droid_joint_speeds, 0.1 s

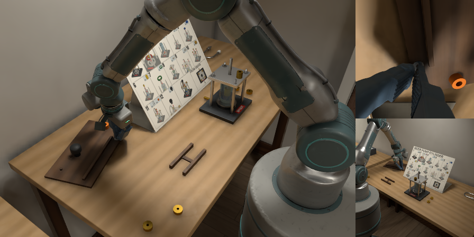R joints -22 38 102 -22 37 130, 583 169 23, 16 -17 -97, 99 0 17, 3. Torso joints 125. Base. Camera -65 611 695, 52 -58 -62, -75 -66 0

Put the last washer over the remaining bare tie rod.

[-0.12, -0.02, 0.04, -0.01, 0.01, 0.13, 0.93, 0.000, 0.000, 0.000, 0.00]
